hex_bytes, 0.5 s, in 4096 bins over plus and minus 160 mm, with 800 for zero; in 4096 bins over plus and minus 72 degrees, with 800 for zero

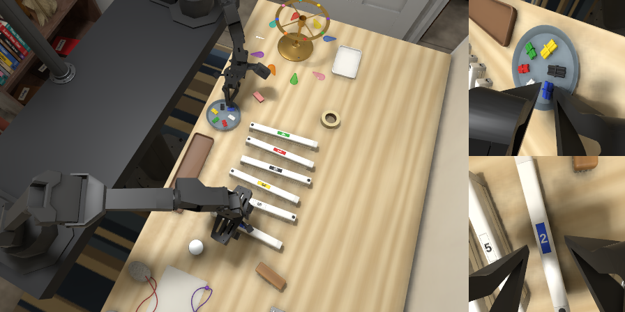R 14 877 140, 24 96 -12, -46 0 -89, 44. L -21 900 547, -14 80 -59, 11 60 79, 16. Camera 930, -1 93 37, 100 1 0

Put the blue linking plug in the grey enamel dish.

66A8F15878058037F753A82271D4CE81080A7F7C3C
